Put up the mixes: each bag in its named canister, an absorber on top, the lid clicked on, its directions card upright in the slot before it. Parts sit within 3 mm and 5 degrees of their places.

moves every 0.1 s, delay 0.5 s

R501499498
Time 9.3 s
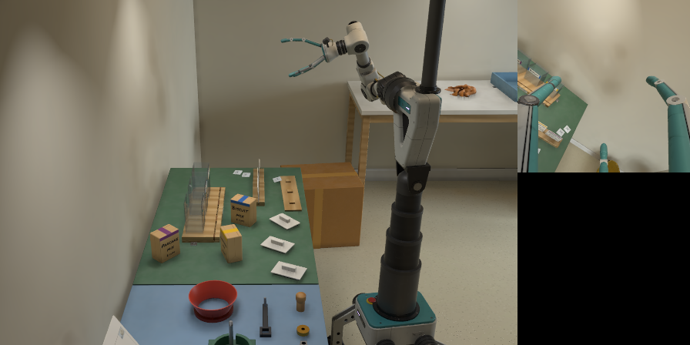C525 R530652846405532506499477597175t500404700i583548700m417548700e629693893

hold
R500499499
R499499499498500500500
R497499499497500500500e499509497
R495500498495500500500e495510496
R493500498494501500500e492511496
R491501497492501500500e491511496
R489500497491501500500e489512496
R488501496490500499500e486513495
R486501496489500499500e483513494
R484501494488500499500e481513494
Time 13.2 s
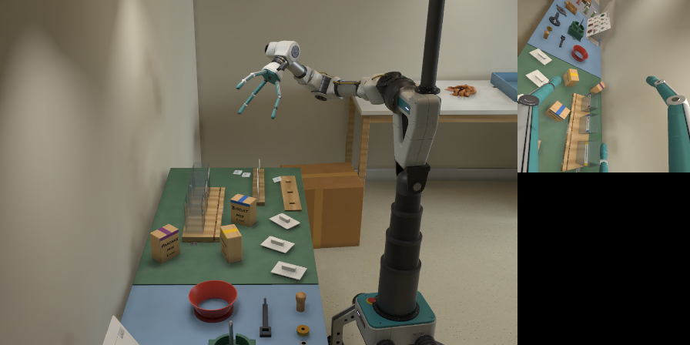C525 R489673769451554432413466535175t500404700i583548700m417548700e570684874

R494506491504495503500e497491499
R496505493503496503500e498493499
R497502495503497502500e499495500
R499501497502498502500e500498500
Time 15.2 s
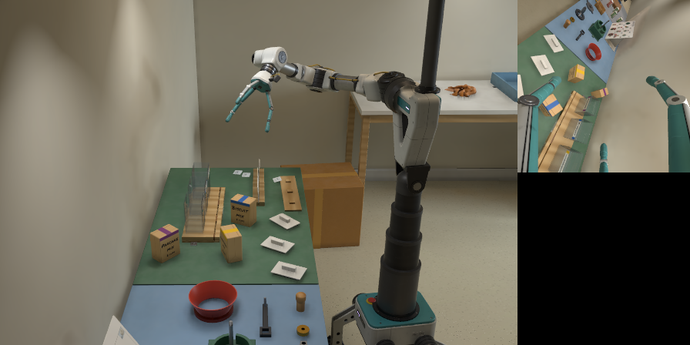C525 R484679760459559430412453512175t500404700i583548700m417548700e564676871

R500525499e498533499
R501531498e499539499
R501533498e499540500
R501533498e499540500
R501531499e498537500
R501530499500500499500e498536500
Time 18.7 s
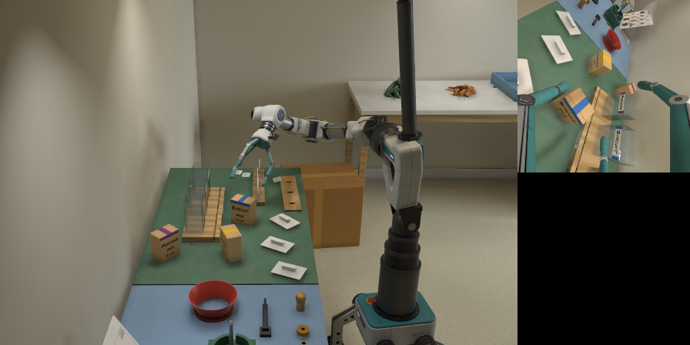C525 R484740756461557428411458515135t500426700i564537700m436537700e562737871

Rt500505500i494496500m506496500
Rt500502500i497498501m503498501
R500500499t500503500i494497501m505497501
R499506496t500499500i501501500m499501500
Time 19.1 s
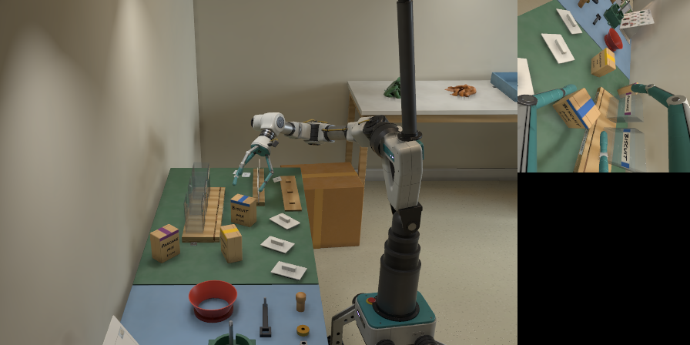C525 R484743755461556427410459516120t500434700i558533699m442533699e563739871

R497513493
R495519490
R495521489
R495520489
R496519490
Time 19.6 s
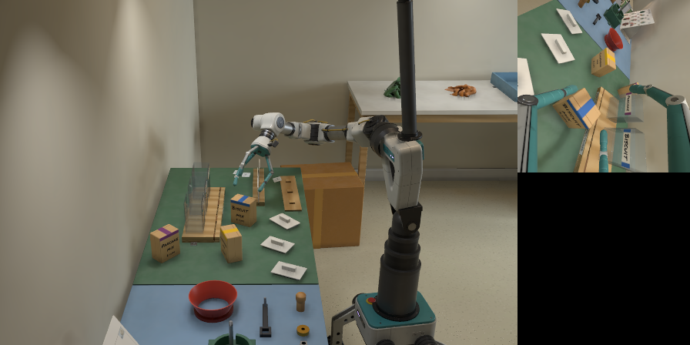C525 R484744755461556427410459516110t500437700i552530700m447530700e563739871

R497516491
R497513492
R498508495
hold
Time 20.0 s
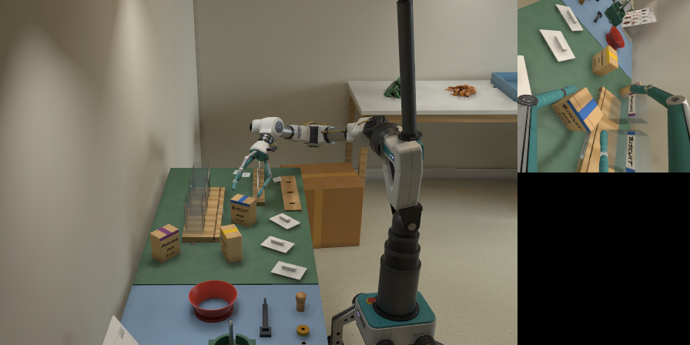C525 R482749752461556427410459515113t500436700i554531700m446531700e562742869

hold
hold
hold
Rt500505500i495497500m505497500
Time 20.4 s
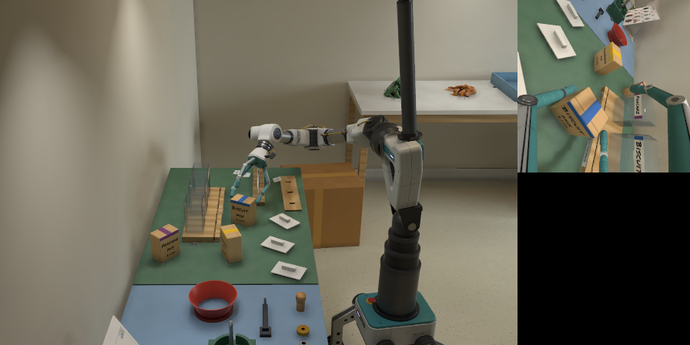C525 R481755750461556427410459516113t500436700i554531700m446531700e561745867

Rt500510500i490494500m510494500
Rt500511500i490494500m510494500
Rt500503500i490494500m510494500
Rt500498500i490494500m499500500
Rt500501500i499500500m501499500
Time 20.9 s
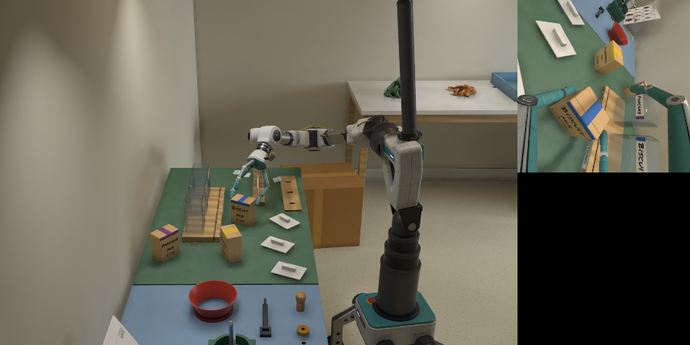C525 R481756750461556427410459516111t500438700i553531700m447531700e561745867

Rt500507499i497498499m506496499
Rt500512499i493496499m513492499
Rt500512499i489493498m516490498
Rm515489499
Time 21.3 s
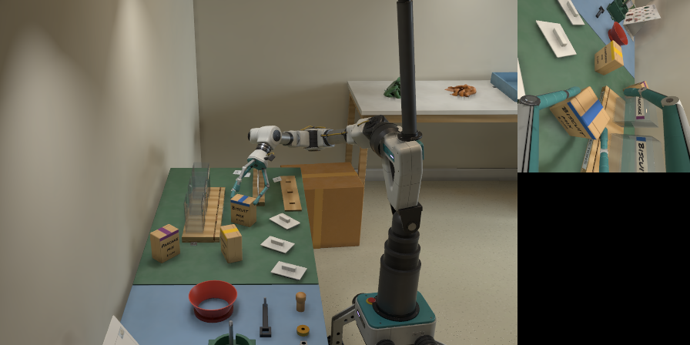C525 R481756750461556427410459516092t500442700i538522700m452528700e561745867

R501492499500501500500t500515499i492496499m517486498
R501481499501503499500
R500468499502508498500m514486498
R497457499504513496500
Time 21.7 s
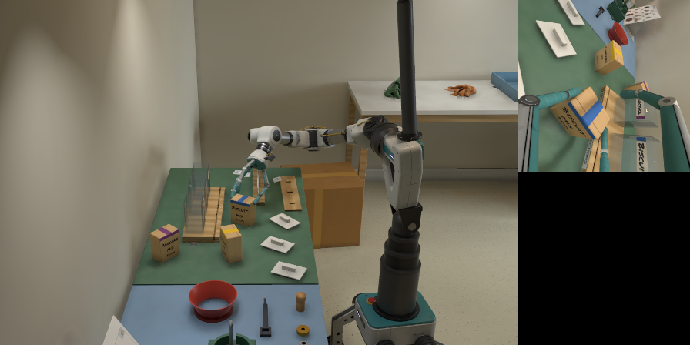C525 R481756750461556427410459516084t500446699i532518698m455529699e561745867

R492450501505518495500
R486448502506521495500
R481449504506523495500
R476451506505524496500m513485498
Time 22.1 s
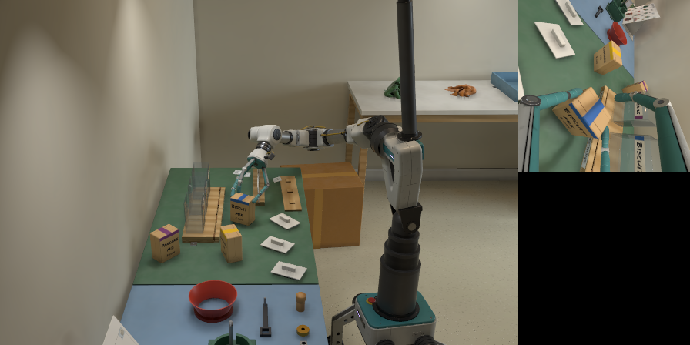C525 R480752750460557428410459518075t500449699i525515697m457528699e560743867

R472454507504524497500
R470457508503524499500
R468459509503524500500
R466461509502525501500
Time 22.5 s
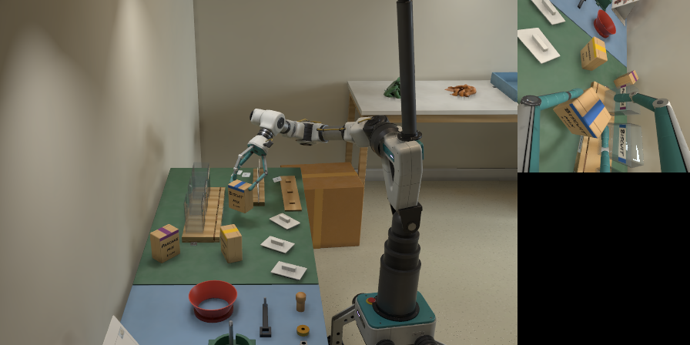C525 R476738751450563441413463533074t500449699i524515697m458528699e551733862

R464464510501525502500
R462466510500524504500
R461470511500524505500
R459472511499524506500
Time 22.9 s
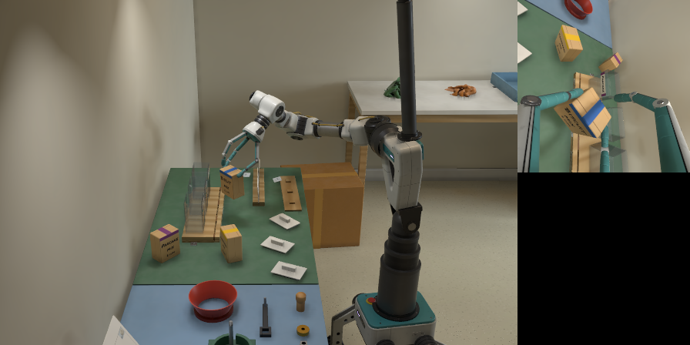C525 R464723755437567460425463555074t500449699i524515697m457527699e541723853

R459477511499523507500m512485498
R459483511499521508500
R465491510499518508500
R474499508499515507500
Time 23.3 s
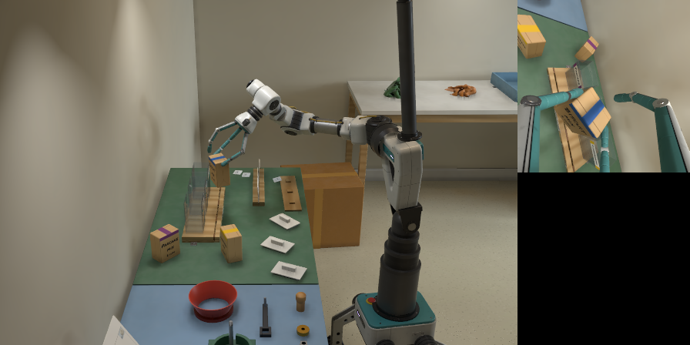C525 R451714760427565478444461573074t500449699i524515697m457527699e535714845

R485503504499510505500
hold
R498501500
hold
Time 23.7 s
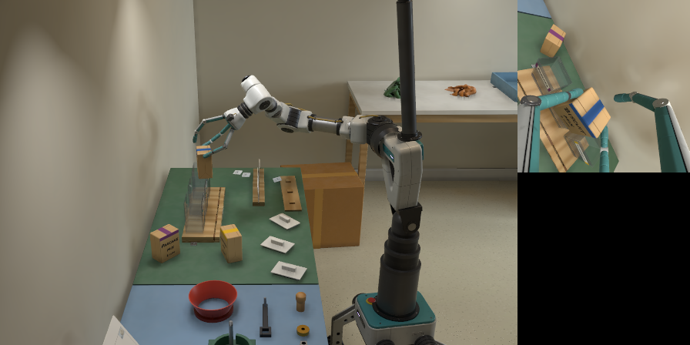C525 R439709764420560493462459583074t500449699i524515697m457526699e532710838

R501498499500500501500
R502498499
hold
hold
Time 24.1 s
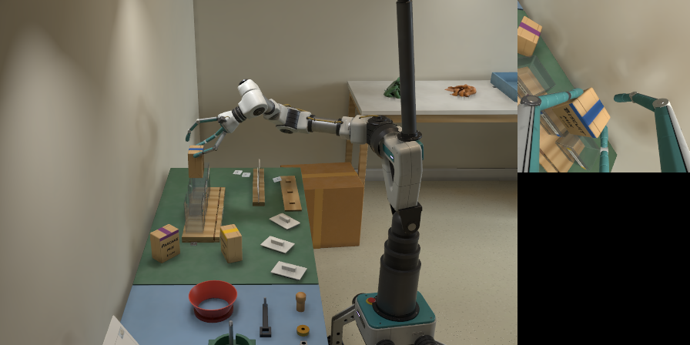C525 R434710766417556500471458586074t500449699i524515697m457526699e531710836

R503506499500501500500
R504513499
R504519499
R504520500
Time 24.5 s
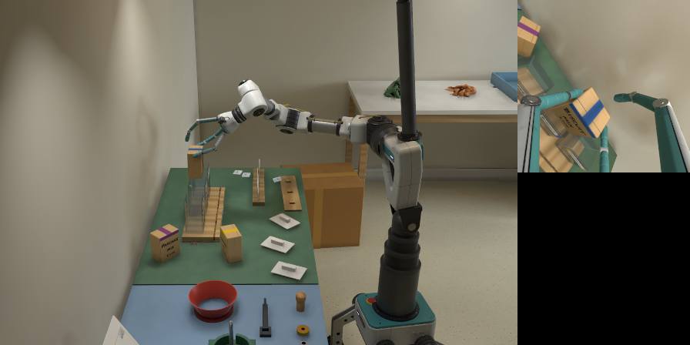C525 R434710766417556500472458586074t500449699i524515697m457526699e531710836

R503519500
R503519499
R502522499
R501525499
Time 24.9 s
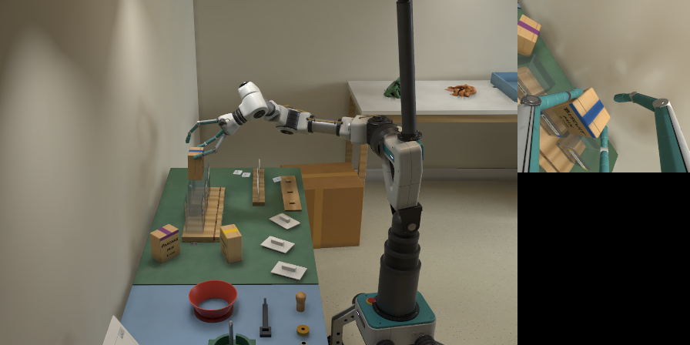C525 R435714766417556500472458586074t500449699i524515697m456526699e531712837

R501528499
R501530499
R501530499
R501530499
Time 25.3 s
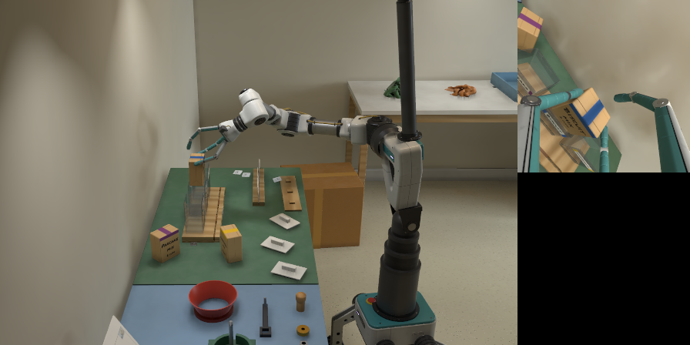C525 R435720766417556501472458587074t500449699i524515697m456526699e532715838

R501526499e504518503
R501522499
R501517498
R501514499
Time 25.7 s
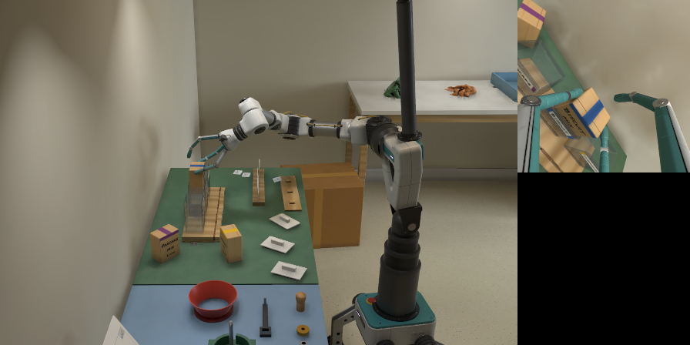C525 R435730766417556500472458587074t500449699i524515697m456526699e533720840

hold
hold
R502500499
hold
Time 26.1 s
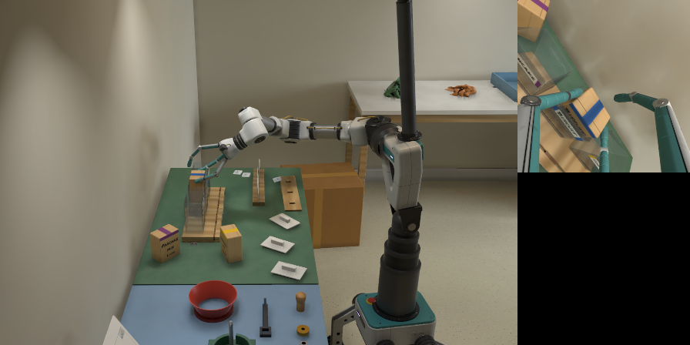C525 R434739766417556501472458587074t500449699i524515697m456526699e535725841

hold
hold
R501497499t500508500m510490499
R500496499t500503500m503497500
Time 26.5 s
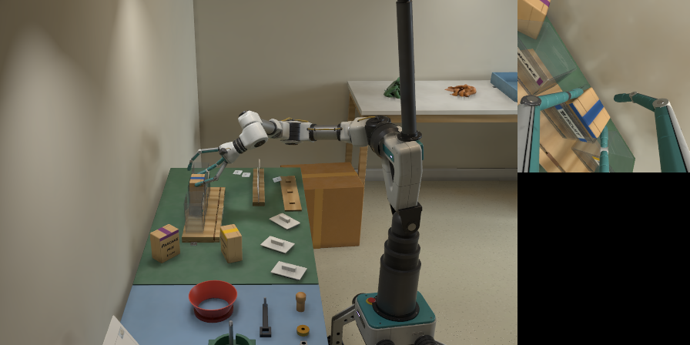C525 R434741766417556501472458587074t500449699i524515697m456526699e535726841

R500495499t500499500i501500500m499500500
R500494498t500499500i501501500m499500500
R501494499t500499500i502501500m499500500
R501495499t500497500i506503501m498501500
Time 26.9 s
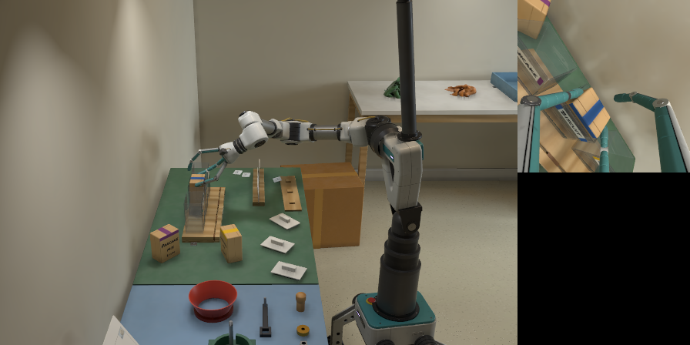C525 R434741766417556501472458586074t500449699i524515697m457526699e535726841

Rt500492500i516509501m493504500
Rt500489500i524514501m490505500
R501498499t500493500i520511501m493503500
Rt500499500m498501500
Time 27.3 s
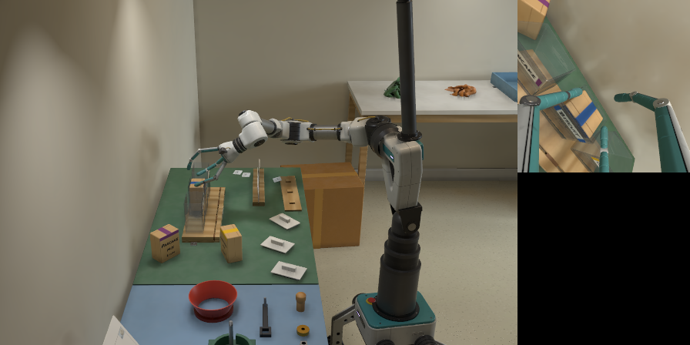C525 R434740766417556500472458587077t500447699i526515697m455527699e535726841

Rt500503500m502499500
Ri501501500
R501497499
R501489499
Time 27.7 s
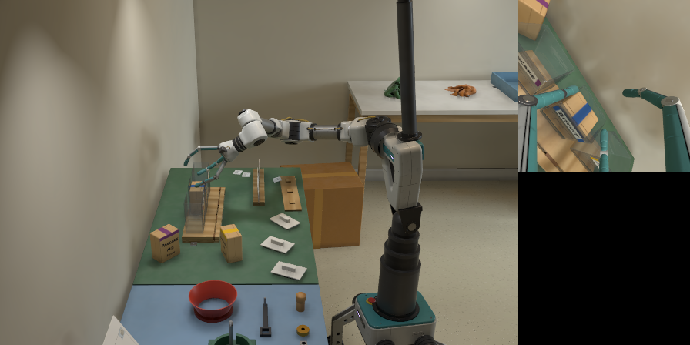C525 R434739766417556501472458586110t500437699i550529699m445531700e535725841

R501479499
R501471499
R502469499
R502477499
hold
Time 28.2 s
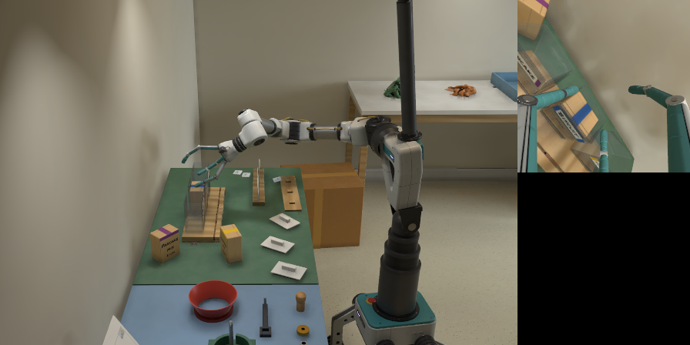C525 R434739766417556501472458586108t500439699i552530699m447531700e534725841

hold
R501497500
hold
hold
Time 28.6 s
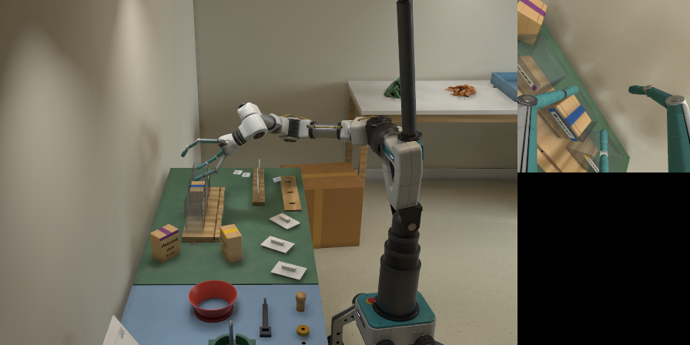C525 R434730766417556500472458587108t500439699i552530699m447531700e533721839

hold
hold
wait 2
B501503500
B502511500
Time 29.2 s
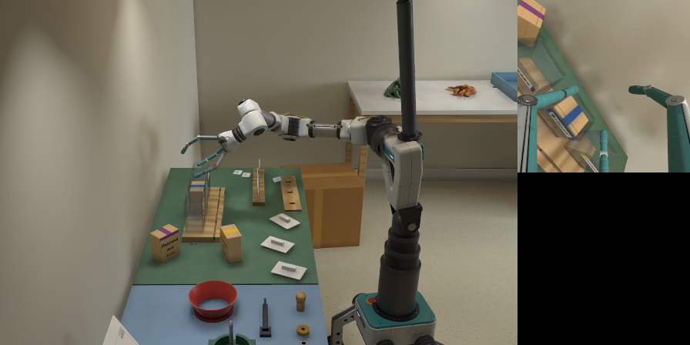C525 R434729766417556500472458586108t500439699i552530699m447531700e533720839

B504524500
R501498495 B507538500
B510549500
B511557500
B512562500
B513565500
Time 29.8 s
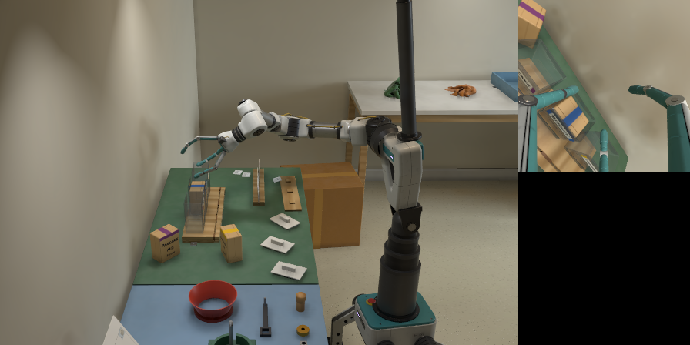C525 R433730764417556500472459587108t500439699i552530699m447531700e533720835

B513564500
B512562500
B511557500
B510550500
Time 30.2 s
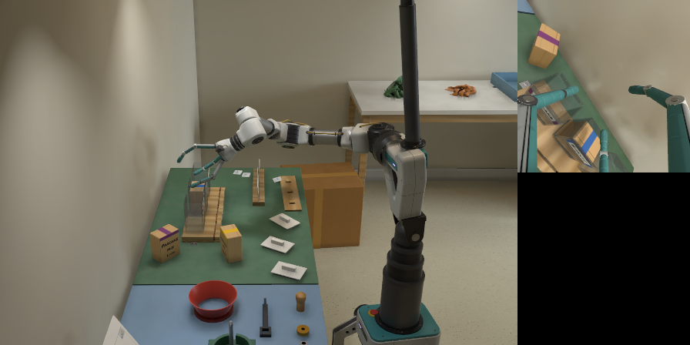C525 R433729738417556500472458586108t500439699i552530699m447531700e531720810

B508539500
B506528500
B503515500
hold
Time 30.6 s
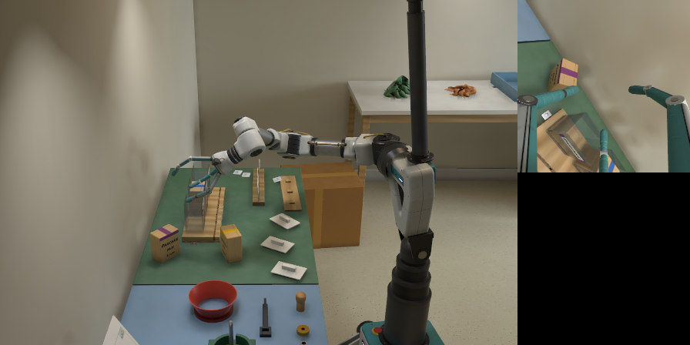C525 R431729711417556501472458586108t500439699i552530699m447531700e531720785

hold
hold
hold
R501498496500500500500
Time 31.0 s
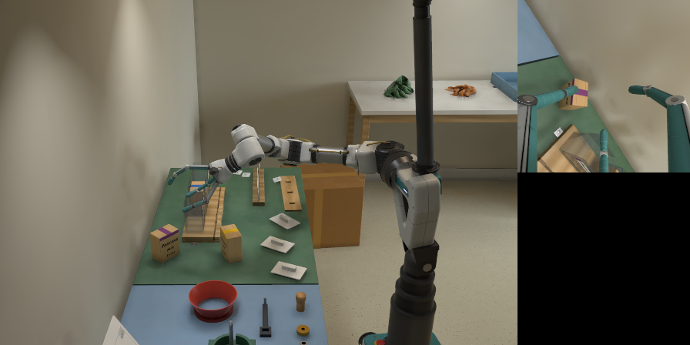C525 R431729698417556501472458586108t500439699i552530699m447531700e530720773

hold
hold
hold
hold
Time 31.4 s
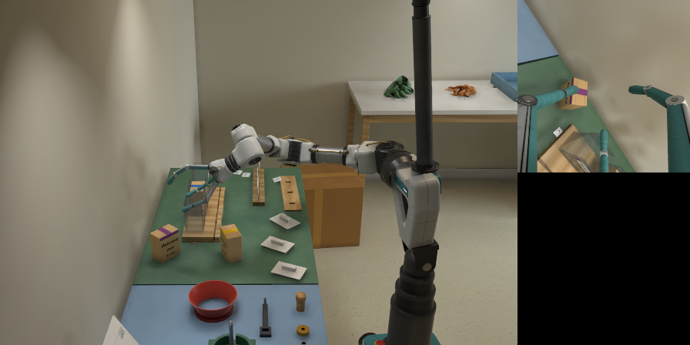C525 R430729701417556500472458587108t500439699i552530699m447531700e530720773

hold
R499500497500503499500t500497500i503502500m498501500
R497502494500507498500
R493505489500512497500
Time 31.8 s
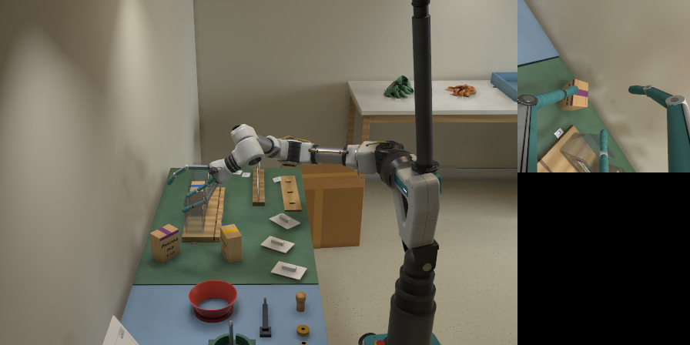C525 R430729699417556501472458587108t500439699i552530699m447531700e530720772

R489508484500517497500i501500500e484489461
R487511482500521497500e483482454
R486512481500523498500e483477449
R486512482501524499500e486476446
R485513483501524501500e488476442
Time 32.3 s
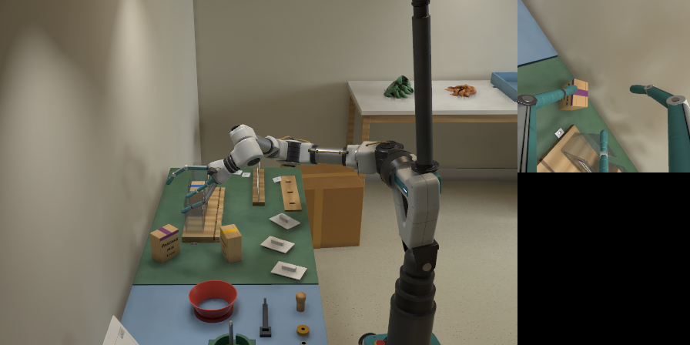C525 R429730699418558505477459588113t500437699i555532699m446531700e528719768

R485513483502524502500e491478438
R485514484502524504500e494480435
R486515486503523505500e498484434
R487515488503521506500e501487433
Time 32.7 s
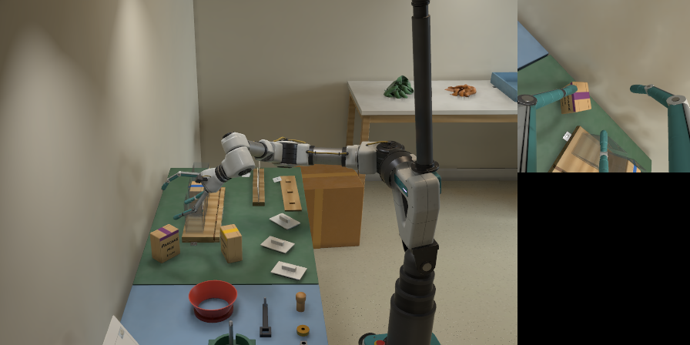C525 R425735694424560524496460591113t500437699i555531699m446531700e523713753

R489513492503518506500e504492441
R493510495502514505500e505496453
R496506498e503499469
R499502500501504502500
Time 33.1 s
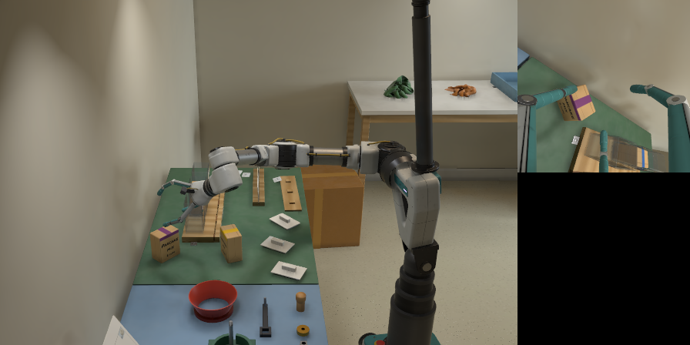C525 R420740691431558544521458588113t500437699i555531699m446531700e521706733

hold
hold
hold
hold
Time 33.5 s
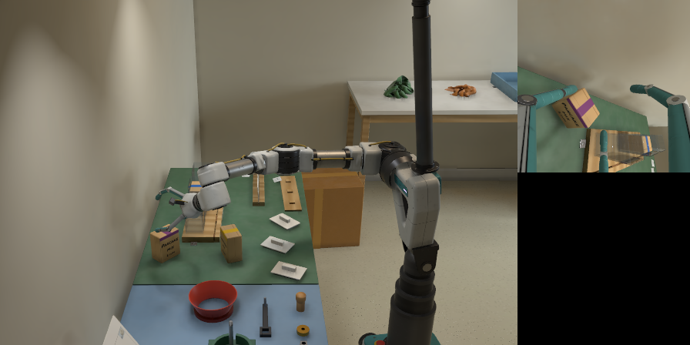C525 R417743690437552557539457582113t500437699i555531699m446531700e522704717

hold
R502499498
hold
hold
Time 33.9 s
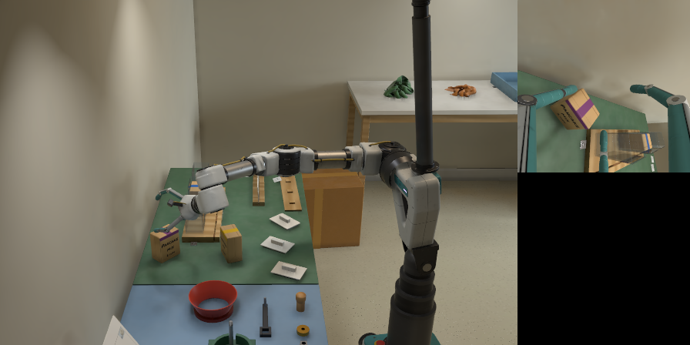C525 R417743690437552558540457581113t500437699i555531699m446531700e522704716

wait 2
R499505502
R496513505e501500497
R494519508e501501498
R493520509e501500496
R493519508e501503495
R494518507e501504495
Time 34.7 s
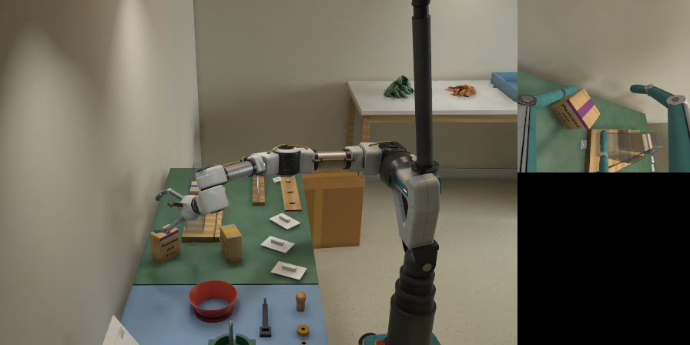C525 R417744690437552558539457581113t500437699i555531699m446531700e522704716

R495515506e500505493
R496512505e501504495
R498507504
hold
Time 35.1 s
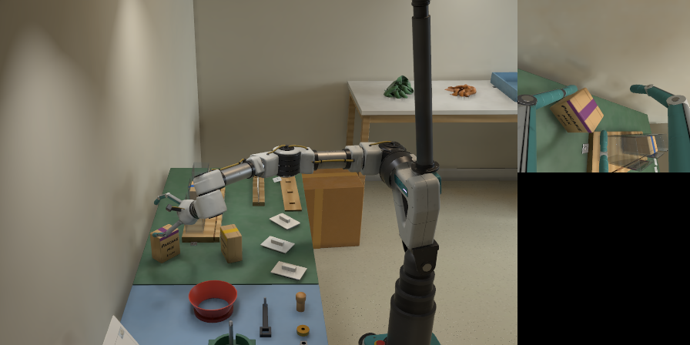C525 R414751693437552558540457581113t500437699i555531699m446531700e522704716

hold
hold
hold
Rt500504500i497499500m502499500
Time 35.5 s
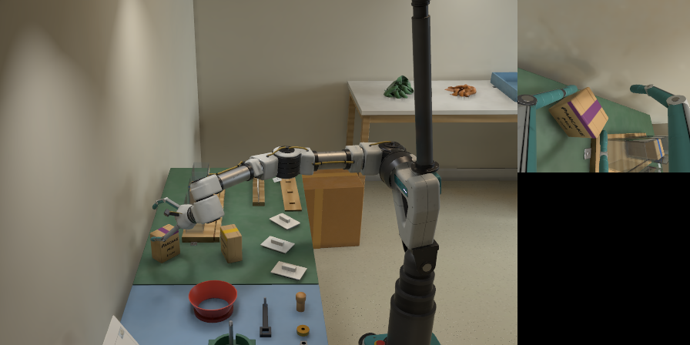C525 R413755694437552558540457581113t500437699i555531699m446531700e522704715

Rt500509500i492496500m507496500
Rt500513500i489494500m510494500
Rt500513500i489494500m510494500
Rt500500501i490494500m499500500
Rt500498500i490494500
Rt500505500i497498500m505496500
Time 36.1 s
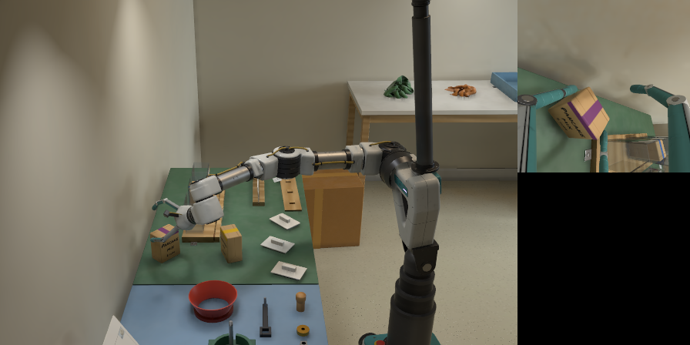C525 R412755694437552558540457581110t500439699i553531699m447531700e522705715

Rt500511499i495497499m512493499
R501497499t500514499i492495498m517490499
R502485500500498499500e501490503
R503470501499495499500t500514499i492495499m517486499e499479513
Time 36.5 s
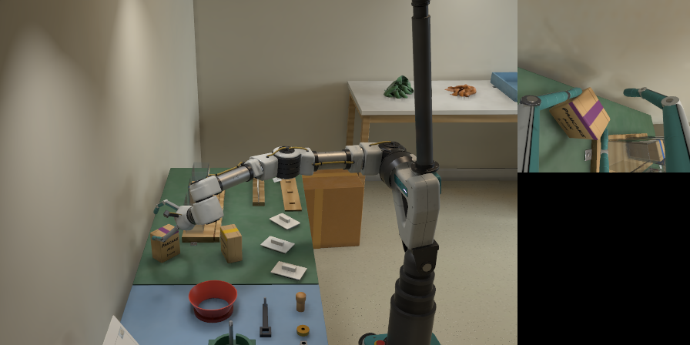C525 R412755694437552558540457581093t500445700i539523699m450530700e522705715

R504450504498490498500t500514499
R507437508498486497500m514485498
R510430514498483496500
R514428519498481496500
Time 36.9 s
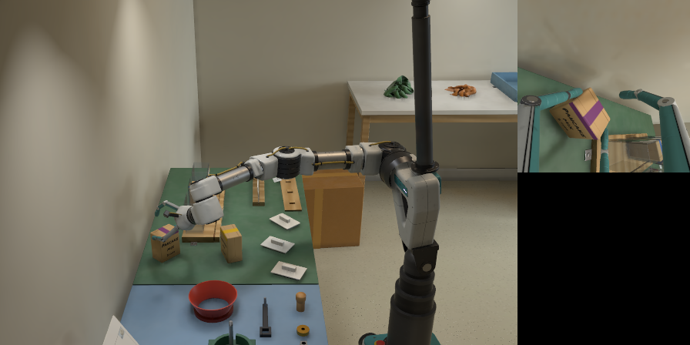C525 R412755694437552558539457581082t500449699i531518698m454530699e522704715

R518430525498480497500
R521433531498479498500
R525439539499479499500
R529446545500479500500
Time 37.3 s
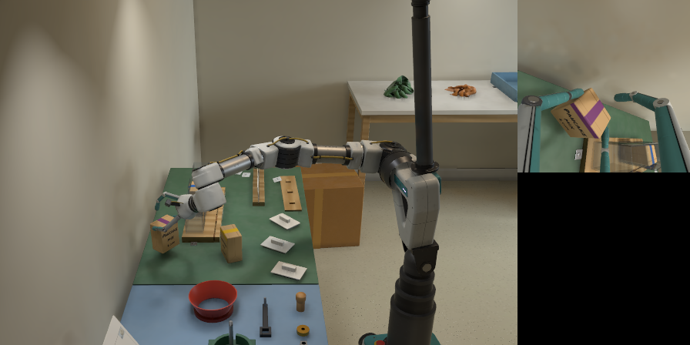C525 R413742695433554550530458586075t500451699i525514697m455529700e522693729

R533455552500479502500e534501590
R535464556500479503500
R537478559500480503500
R536490557501482504500
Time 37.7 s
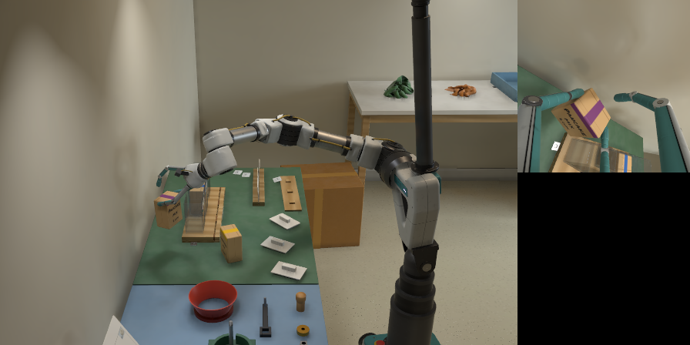C525 R418719704424557531506459591074t500451699i525514697m456528699e527682753

R530503545501485504500m513485498
R522512531501488504500
R512512516
hold
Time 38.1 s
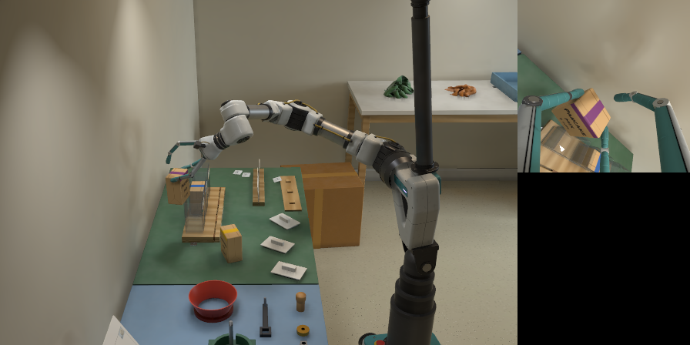C525 R427707720418556513486459590074t500451699i525514697m456528699e538683782

hold
hold
hold
R502506499
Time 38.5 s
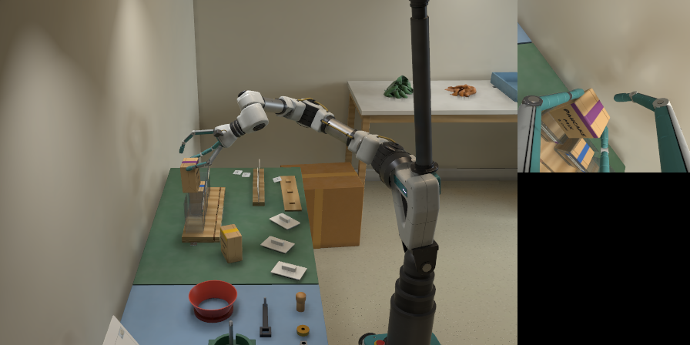C525 R434708731415552502476458587074t500451699i525514697m455527699e550690799

R502514499
R502519499500499500500
R501520499
R502518499
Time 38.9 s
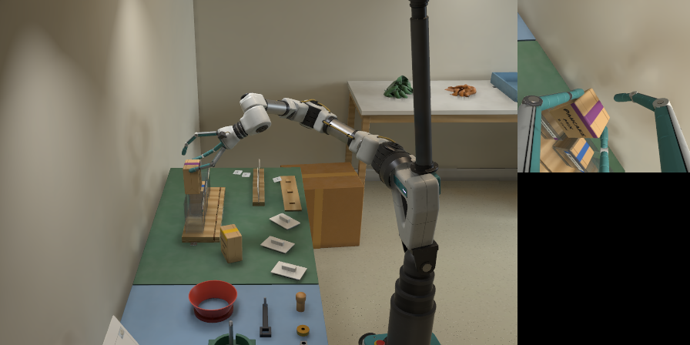C525 R435710732414552500474457587074t500451699i525514697m455527699e551691800

R502518499
R502522499
R502525499
R502528499
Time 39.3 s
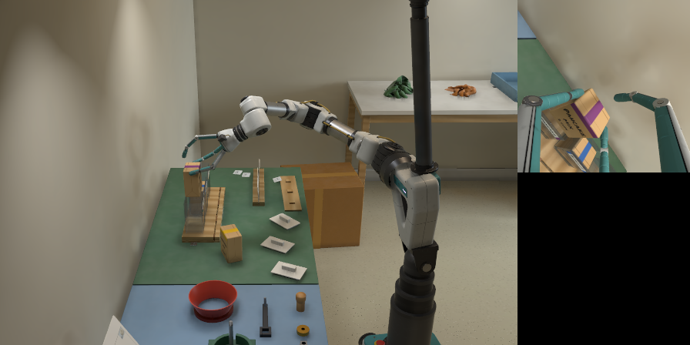C525 R435714732414552500474457587074t500451699i525514697m455527699e551693801

R503530499e502509503
R503530498
R503530498
R502526498
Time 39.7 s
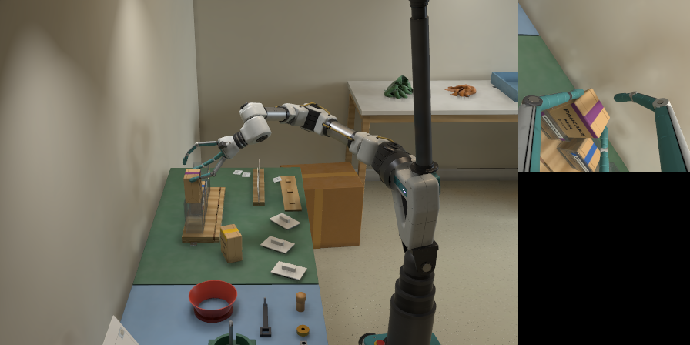C525 R435721732414552499474457587074t500451699i525514697m455527699e552696802

R500523499
R500518499
R501514499
hold
